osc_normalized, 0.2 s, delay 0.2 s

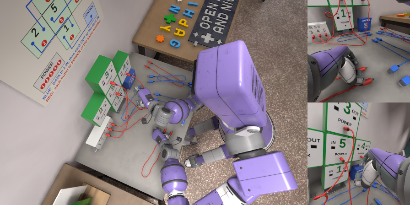R 401 -269 197, 45 -37 -81, 4 -90 43, 12, tips 17 28 106, 18 66 108, 6 44 74, -10 40 66. L 284 -102 3, -37 -35 -86, -69 72 0, 12, tips 19 -28 106, 17 -66 108, 7 -43 74, -10 -40 66. Base. Camera 384 115 1094, -7 -35 -93, -98 22 -1

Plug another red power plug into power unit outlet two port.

[-0.003, -0.004, 0.002, 0.000, 0.000, 0.000, 0.75, 0.000, 0.000, 0.000, 0.000, 0.000, 0.000, 0.000, 0.000, 0.000, 0.000, 0.000, 0.000, 0.012, -0.010, -0.001, 0.000, 0.000, 0.000, 0.74, 0.000, 0.000, 0.000, 0.000, 0.000, 0.000, 0.000, 0.000, 0.000, 0.000, 0.000, 0.000, 0.000, 0.000, 0.000]
